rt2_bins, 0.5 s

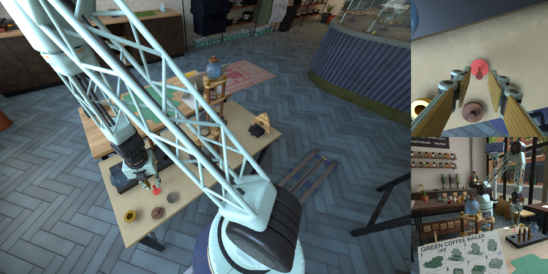R 487 176 811, 0 0 -100, -39 -92 0, 36. Base. Camera 43 163 1581, 53 -40 -75, -60 -80 0

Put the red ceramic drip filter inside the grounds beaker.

0 128 128 128 128 128 128 255 128 128 128
